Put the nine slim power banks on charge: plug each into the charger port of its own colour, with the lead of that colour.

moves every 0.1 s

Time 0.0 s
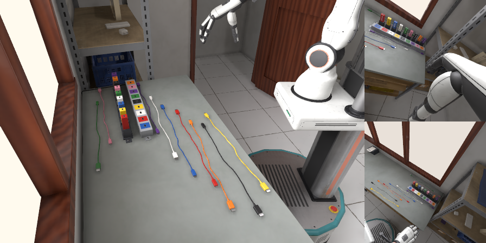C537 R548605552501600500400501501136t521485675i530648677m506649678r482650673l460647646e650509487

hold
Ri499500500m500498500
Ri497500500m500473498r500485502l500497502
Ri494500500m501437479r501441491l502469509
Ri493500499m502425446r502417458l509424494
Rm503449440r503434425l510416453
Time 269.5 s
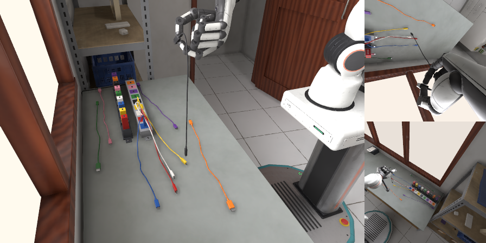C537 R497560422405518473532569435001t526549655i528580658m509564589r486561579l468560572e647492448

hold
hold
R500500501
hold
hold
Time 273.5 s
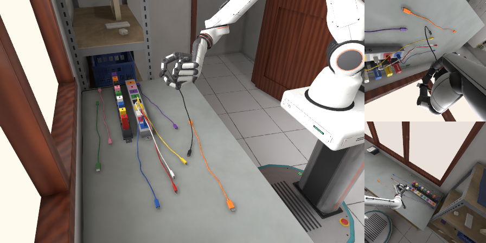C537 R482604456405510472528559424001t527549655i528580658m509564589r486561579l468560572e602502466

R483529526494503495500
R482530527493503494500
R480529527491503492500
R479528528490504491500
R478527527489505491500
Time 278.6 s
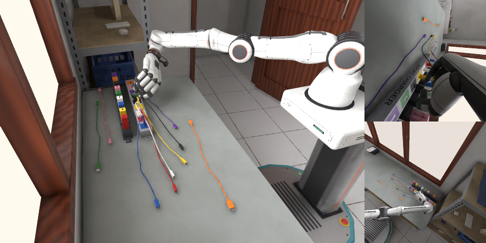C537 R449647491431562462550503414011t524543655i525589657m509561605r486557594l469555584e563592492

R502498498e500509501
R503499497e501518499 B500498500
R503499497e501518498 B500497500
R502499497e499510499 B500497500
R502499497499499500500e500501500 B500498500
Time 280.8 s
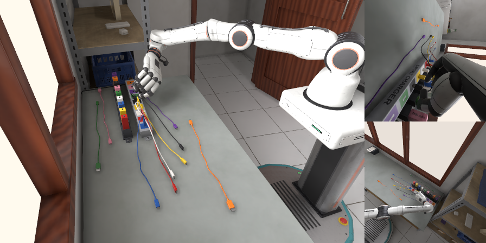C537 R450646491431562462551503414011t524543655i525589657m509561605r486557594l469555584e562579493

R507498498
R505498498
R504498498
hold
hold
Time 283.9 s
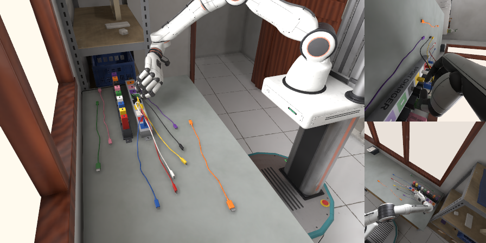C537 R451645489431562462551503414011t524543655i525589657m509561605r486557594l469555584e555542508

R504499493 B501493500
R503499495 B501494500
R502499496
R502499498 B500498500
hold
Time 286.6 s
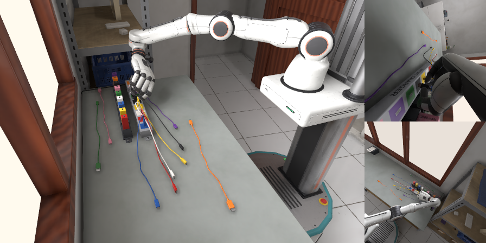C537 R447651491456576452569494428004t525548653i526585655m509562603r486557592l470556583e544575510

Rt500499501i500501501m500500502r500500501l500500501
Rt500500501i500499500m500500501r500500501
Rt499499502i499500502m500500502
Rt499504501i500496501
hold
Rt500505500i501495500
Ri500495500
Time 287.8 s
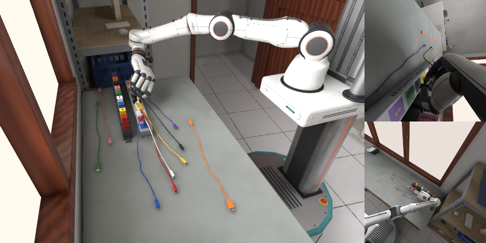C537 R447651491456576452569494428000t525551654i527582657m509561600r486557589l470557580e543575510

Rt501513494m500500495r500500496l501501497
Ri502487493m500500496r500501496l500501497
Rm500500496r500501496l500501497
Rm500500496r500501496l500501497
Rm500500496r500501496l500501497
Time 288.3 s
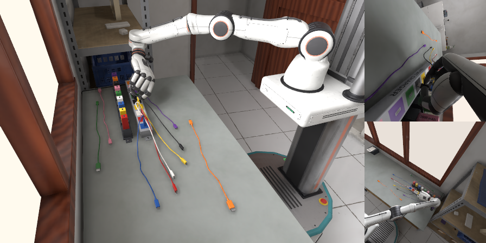C537 R447651491456576452569494428000t525551654i526582657m509561592r486558583l469558575e543575510

hold
R501498500499501502500m500502498r499502498l500501498
R502498500498503505500
R503497500497506507500
R505497499497508509500m500501499r500502499
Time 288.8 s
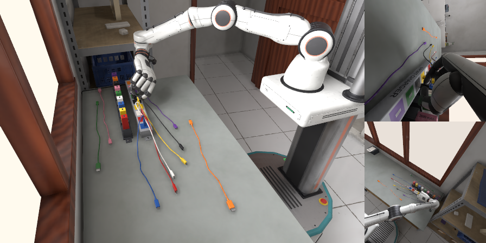C537 R447650491448571453565496424000t524551654i526582657m509563590r486560580l469560573e545565511

R505498499496510511500
R505498500496510512500
R505499500495510512500
R505499499495510511500
R505500499496510511500
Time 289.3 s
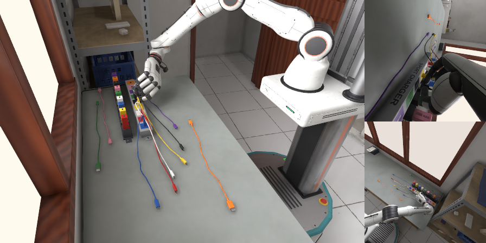C537 R448649491426553460549502413001t524551654i526582657m509564589r486561580l469560572e551547512

R505499499496510512500
R505500499496509510500
R504500499496508508500
R503500499497505506500
R502500499499503504500
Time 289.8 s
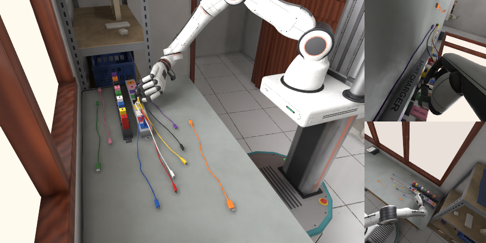C537 R449649491413538469535503406001t524551654i526582657m509564589r486561580l469560572e554542513

hold
R502498500500500501500
hold
hold
R501500500
R501501500
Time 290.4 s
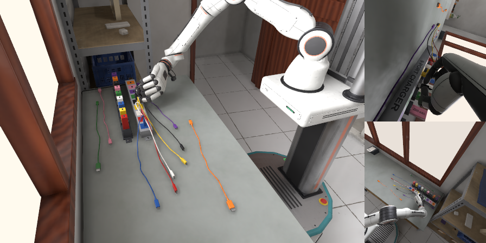C537 R449649491412537469534503406001t524551654i526582657m509564589r486561580l469560572e554542513

R501501500
R501501500
R501502500
R501502500
R501502500
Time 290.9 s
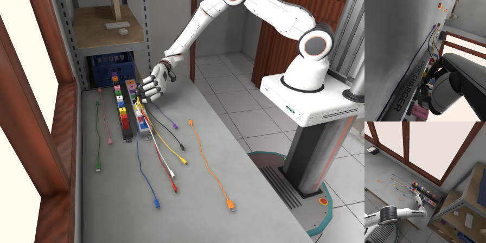C537 R449650491412537469535503406001t524551654i526582657m509564589r486561580l469560572e554543513

R501503500
hold
Rt504513494i502486492
hold
hold
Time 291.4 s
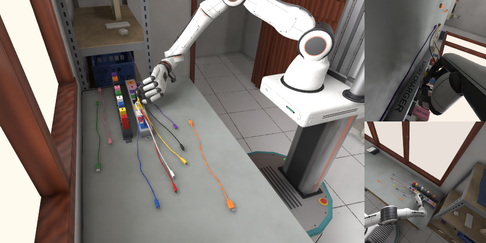C537 R449651491412537469534503406001t523551655i526582657m509564589r486561580l469560572e554543513

hold
hold
hold
R502499499
R502498499
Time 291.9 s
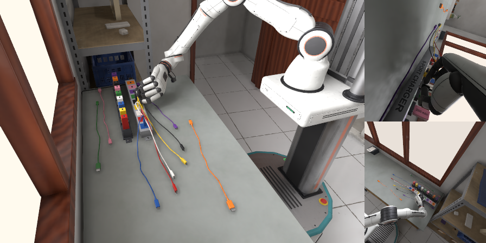C537 R449651491412537469534503406001t524551655i526582657m509564589r486561580l469560572e554543513

R502498500
hold
R502499501
R501501500
R501502500
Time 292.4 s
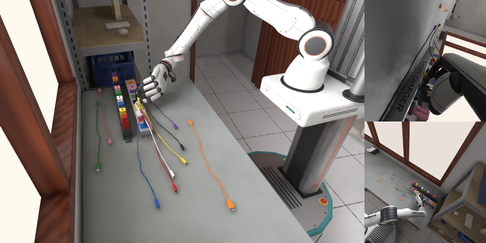C537 R449651492412537469535503406001t525550655i526582657m509564589r486561580l469560572e554543514

hold
R502502500
hold
hold
Ri502488493
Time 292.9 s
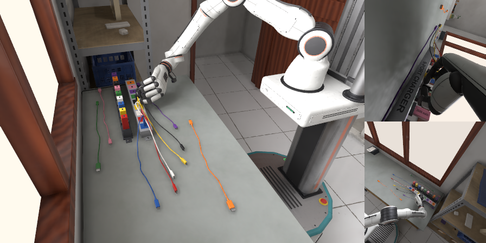C537 R449652492412537469535503406001t525550655i526581656m509564589r486561580l469560572e554544514

Rt502517492i502485492
R500499499t503525486i504478486m500500501
Ri505477486
R500500498t504527485i505476485
R500501499m500500499
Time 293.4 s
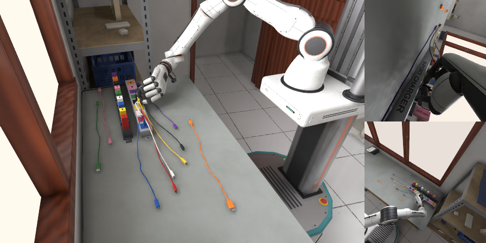C537 R449652492412537469534503406001t525551655i526582657m509564590r486561580l469560572e554544514

R500502499
hold
R500503499
hold
R500503499
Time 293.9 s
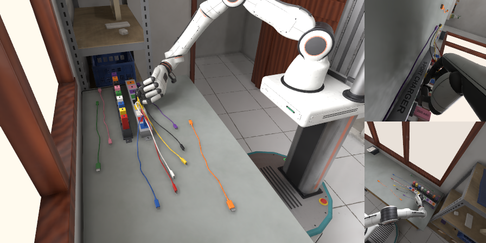C537 R449652491412537469534503406001t524551656i526582657m509564589r486561580l469560572e553544514

hold
hold
hold
hold
R501501500499502499500
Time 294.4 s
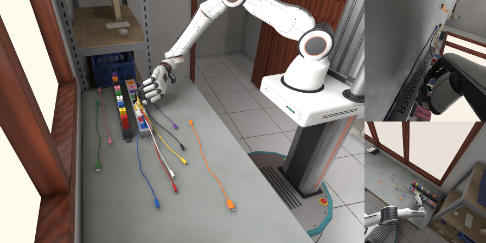C537 R449653491412537469534503406001t524551656i526582657m509564589r486561580l469560572e553544514

R501501499499503497500
R501500499499504496500
R500500499500504497500
R501500499500503497500
R501500499499503497500
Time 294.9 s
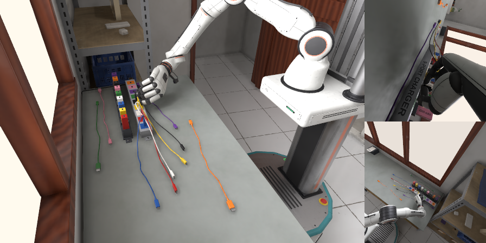C537 R449653491413542474529501404001t524551656i526582657m509564589r486561580l469560572e554542512

R501500499499502498500
hold
hold
R501501500500500498500
R500501500500500497500
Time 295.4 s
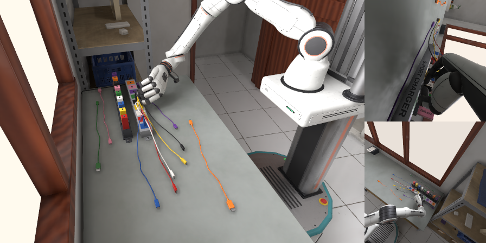C537 R449653491414545476527499404001t524551656i526582657m509564589r486561580l469560572e554541512

R500501500500500496500
R500501500500500496500
hold
hold
Rt504521489i503481490
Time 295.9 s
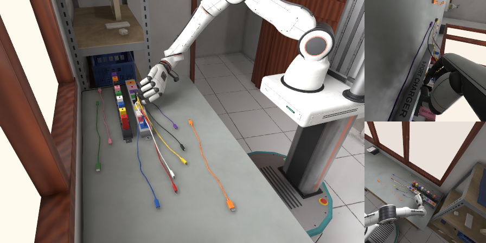C537 R449654491416548476527498404001t524551656i526582657m509564589r486561580l469560572e554541512

R501500500t501507497i501493497
Rt500499500i501500500
Rt500498500i500501500
Rt500497500i500502500
R501499499t501497500i500503500
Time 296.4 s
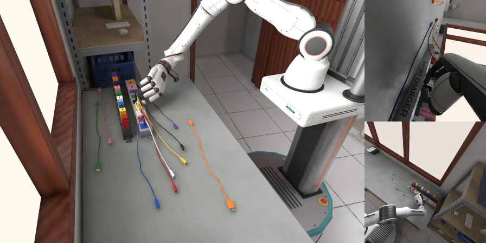C537 R449654492416548476527498404003t523549655i526583657m509564589r486561580l469560572e554541512

Rt501495500i500505500
Ri499505500
R501499500t501496500i500502500
R501498500500499501500
R501492501499496504500t501498501i500499500
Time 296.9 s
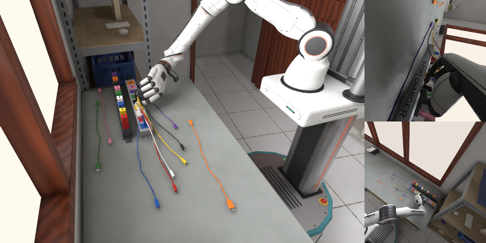C537 R449653491416547474528498404010t524544655i526588657m509564589r486562580l469560572e554541512

R501486501499493507500
R497484500498490509500t500502500m500498507r500497504l501497504
R493485498498489510500t500503499m500497510r500498504l500498504
R493491498498493507500m500498511r500497509l501498508
R496495498m500500509r500499506l501499505
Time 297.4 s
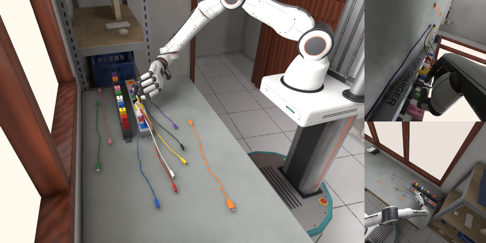C537 R446646490415535461542500409007t524546655i525587657m509561599r486559585l469557578e553546514

R499498499m500500503
Rm500501503r500500503l500500502
Rl500500502
Rm500501502r500500503l500500502
R501499499t500502500i500497500m500500501r500499503l501499503
Rt500505500i500495500
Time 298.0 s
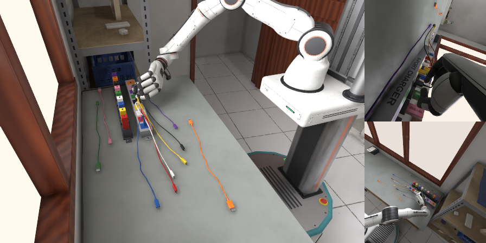C537 R446646490415534461542500409005t524548655i525586657m509562605r486557593l470555584e552547514

Ri500494500
Rt500504500i501494500
Rt500503500i501494500
Rt500503500i500499500
Rt500502498i500496497
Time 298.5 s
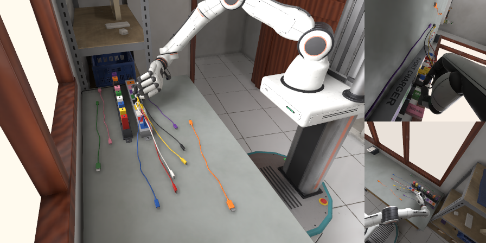C537 R446646490415534461542500409000t524552655i526579658m509562605r486557594l470555585e552547514

Rt501510495i502488494m500500497r500501497l500501497
Rt502516492i503483491m500499495r500500496l501501496
Rt503518490i504481489r500500496
Rt502519489i504480488m500500495r500500496l501501496
Rt503521488i505478486m500500495r500500496
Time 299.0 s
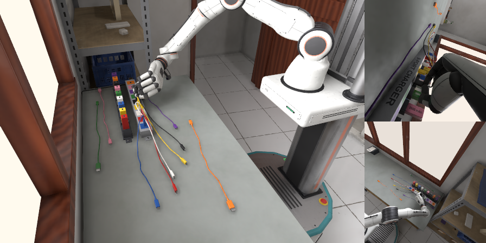C537 R446646490415534461542500409000t525556653i527575655m509561599r486557589l470556580e552546514

Rt503522488m500500496r500500496l501501497
Rm500500496r500501496l500501497
Ri505478486m500500496r499501496l500501497
Rt503522487m500500496r499501496l500501497
R501502500m500501497r499501497l500501497
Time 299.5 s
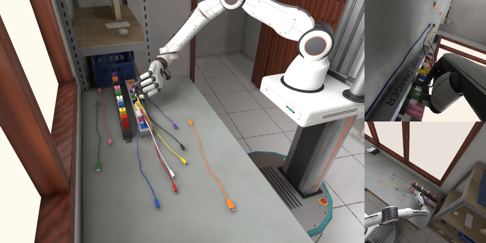C537 R446646490415534461542500409000t525556653i527575655m510561592r486558583l470558575e552546514

R501503501499500500500
R502505501498500499500m500502498r500502498
R502507501497500499500
R502508500
R502508500498500500500
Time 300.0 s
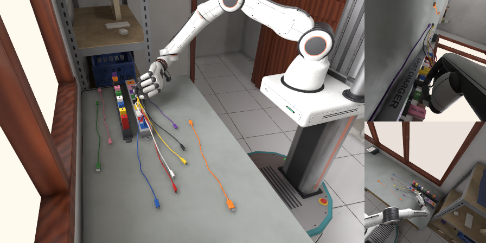C537 R446647490415534459542496409000t524556653i527575655m510564589r486560580l469559573e552549515

hold
hold
R501503500t504522488r499501499
R501501499t503516492i503484491m499500503r500500502l501499502
R501500499t501503498i501497497m499498510r500499505l501498507
R501500499t500495501i499507501m500499509r500497511l500499507
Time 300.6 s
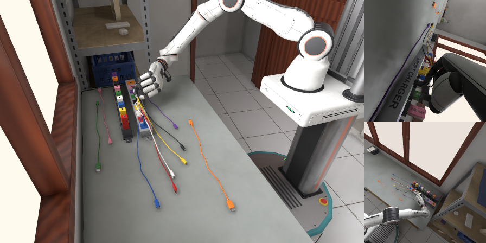C537 R446647490415534459542495409000t525556653i527576656m509563591r486560581l469558574e552549515

R501499499500499500500t500493501i498508501m500499509r500498506l500499505
R502498500t500493501i498508501m500500504
R503498501t500496501i499504500m500500503r500500503l500500502
R505498501t500500501i500501500m500500503l500500502
R504498501t500501500i500499500m500500503r500500503l500500502
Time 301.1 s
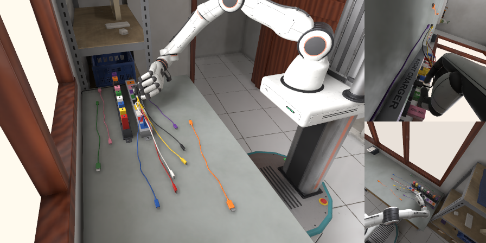C537 R447647490416534459542495410004t524548655i525585656m509562602r486557591l469557581e552549515

Rm500500503r500500502l501500502
Rr500500502l501499501
Ri500499500l501499501
R502499499l501499501
R505498501
R509495503500501500500
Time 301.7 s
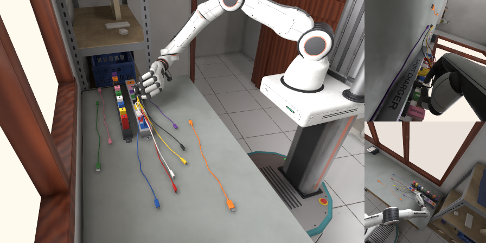C537 R448646491415534459542495410002t524550654i525584657m509561605r486557594l470556584e552548516

R518486507
R526476510499501500500t500502500i500497500
R527468506496504498500t500504500i501495500
R523465498493508496500t500501500i500499500
R515470488490510494500t501506498i501494497m500500498r500500498l500500499
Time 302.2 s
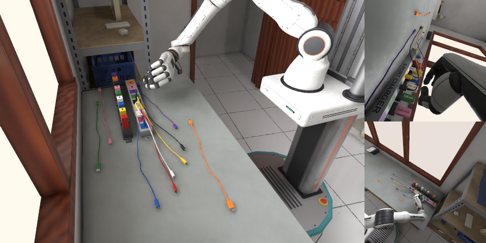C537 R459634494413534463535489407000t525552654i526581657m509561605r486557594l470556584e561533516

R509478483489510492500t500501500i500498500m499500500r499500500l500500501
R506484481488511492500t500502499i500496499m499500500r500500499l501500500
R505484481488512493500t501509496i502491496m500501497r500501497l500501497
R505485481488511493500t500501500i500499500m500501501r501500500l501500500
R505485481488511493500t499497502i499503502r500500502l500499501
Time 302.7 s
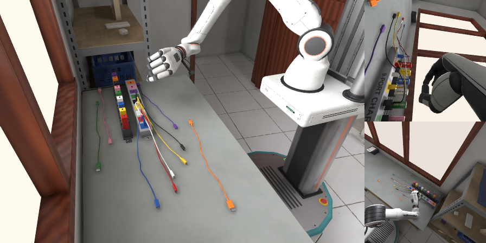C537 R462624485412541475511465407000t525558652i527575655m509562603r486557592l470556583e567521508

R505485481488512493500i499504502r500500502l500499502
R506485481488512494500m500500501
R505485481488512494500
R504486481489511494500
R502489480489511493500
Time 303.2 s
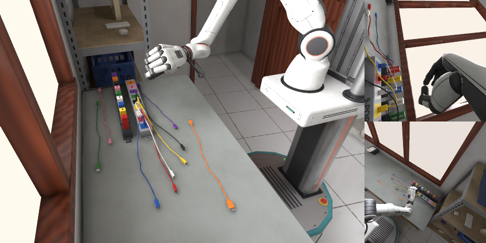C537 R464617475414548485484446417000t524554654i526579657m509562606r486557594l470555584e573512498

R500493478488512493500
R497498476488512493500
R494501475489512493500
R493503475489512493500
R493504475489511493500
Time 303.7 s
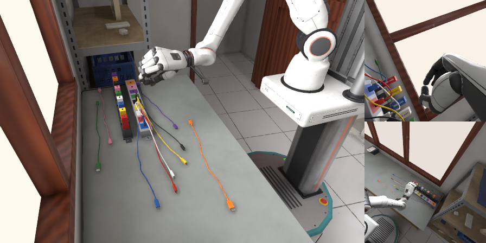C537 R462617463419558492458434438000t524554654i526579657m509562606r486557594l470555584e575509487

R493505474489511493500
R492504474489512493500
R492504474489513493500
R492504474489512493500
R492504474490512493500
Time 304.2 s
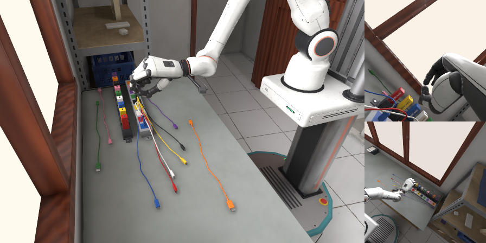C537 R457621449427568496437431464000t524554654i526579657m509562606r486557594l470555584e575509474

R492504475490513493500
R493504474489513493500
R492503474489512494500
R492503474490512493500
R492504475489512493500
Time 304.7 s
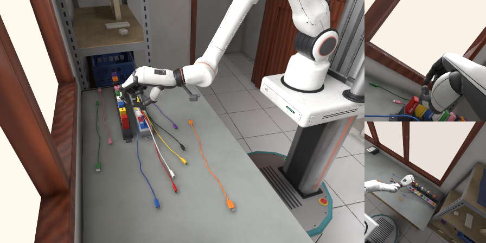C537 R453624437435576497424435492000t524554654i526579657m509562606r486557594l470555584e575511463

R493504475489512493500
R492504475489512493500
R492503474489512493500
R492504474489512493500
R491506475488512493500
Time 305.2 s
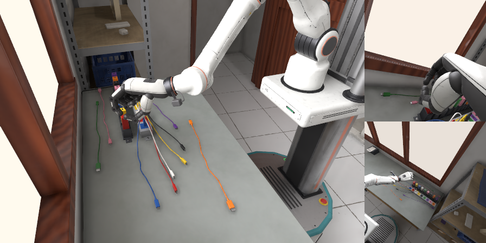C537 R449627422446584493418448523000t524554654i526579657m509562606r486557594l470555584e574515453

R490510478488512493500
R489513481489511493500
R488517482489511493500
R486521484488512493500
R485524485488512492500
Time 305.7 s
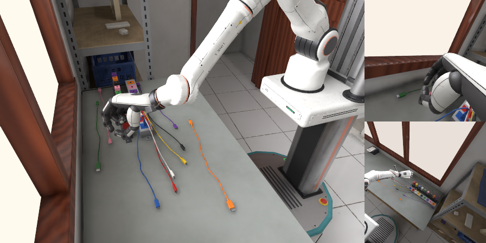C537 R442637409456588484421470554000t524554654i526579657m509562606r486557594l470555584e567525445

R484525486489511492500
R484526486488511493500
R484526486488512494500
R485524487489511494500
R489517490492508495500
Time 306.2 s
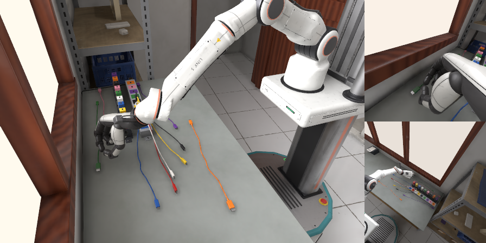C537 R434651400464589473433495574000t524554654i526579657m509562606r486557594l470555584e558542440

R494509496495505497500
R498502499
R500500501499500500500
hold
hold
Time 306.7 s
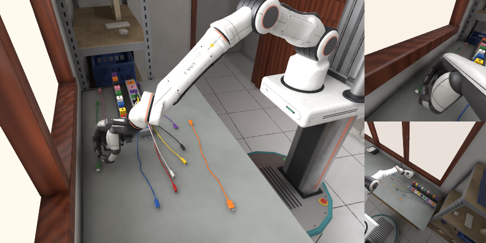C537 R432654399465589471436500577000t524554654i526579657m509562606r486557594l470555584e556546439

hold
hold
R501499502
R500499503
hold
hold
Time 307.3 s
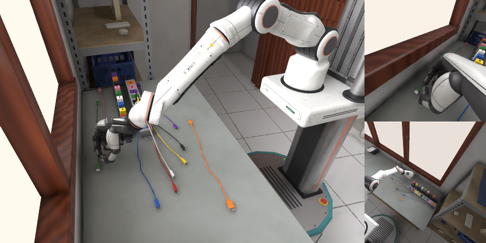C537 R432654399465589471436500577000t524554654i526579657m509562606r486557594l470555584e556546439

hold
R490502497500503500500
R479506493500505500500
R476512491500505500500
R479513493500504501500
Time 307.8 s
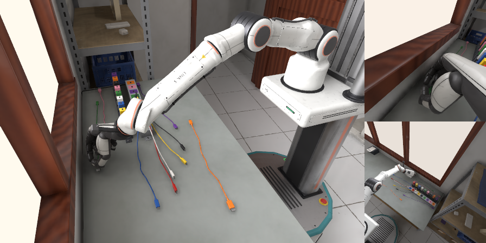C537 R423658396464589473441500581000t524554654i526579657m509562606r486557594l470555584e553558437

R488514496
R497513499
R501509501
R501505501
R504501502500501500500
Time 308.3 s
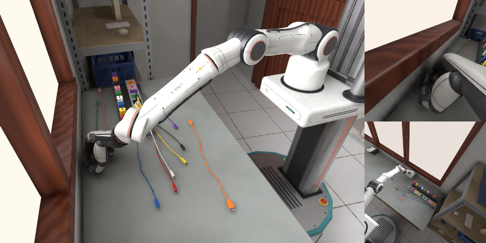C537 R421664396463589474442500581000t524554654i526579657m509562606r486557594l470555584e551569436

R509499503500502500500
R515498505499504500500
R519499507500506500500
R522499508500507500500
R524500508500507500500
